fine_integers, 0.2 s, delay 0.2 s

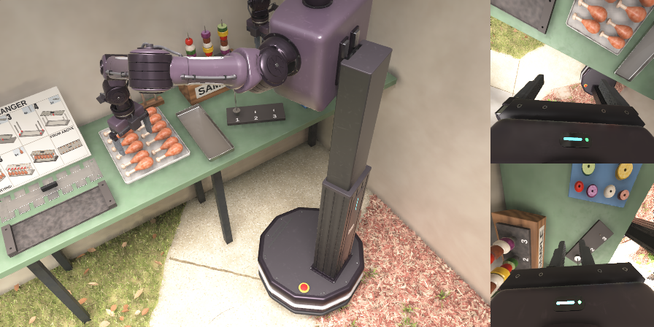R 443 -257 244, 0 0 -100, -100 8 0, 26. L 452 430 290, 0 0 -100, 0 -100 0, 110. Base. Camera -452 927 1245, 43 -49 -76, -80 -60 -7
44331,-25712,24377,-21253,23080,-36,2612,45179,42973,28976,31401,-3,-33,11000,0,0,0

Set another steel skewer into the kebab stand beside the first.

43819,-38482,23993,-25894,17743,-106,2612,45176,42998,28956,31397,-1,-39,11000,-2,3,0
